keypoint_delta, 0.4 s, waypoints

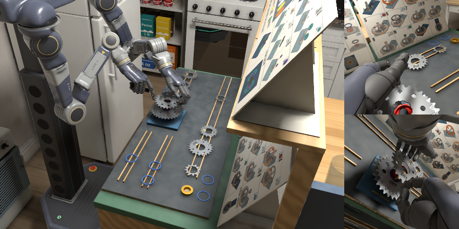R -115 793 1161, -2 99 -16, 91 -5 -41, 0, tips 33 78 94, 29 110 121, 6 40 64, -10 37 59, -22 37 54. L 14 799 1123, -16 88 -45, -87 9 48, 0, tips 64 -96 79, 23 -81 105, 5 -86 111, -13 -78 106, -32 -68 91. Base. Camera 899, 2 61 80, 100 -3 0

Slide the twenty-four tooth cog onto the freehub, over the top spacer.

R505501513492494474492493474t500500501i500512494m500500500r500500501l500500500 L499505510493487478494486478t500500500i500500500m500512497r499499500l500500500 B500500500
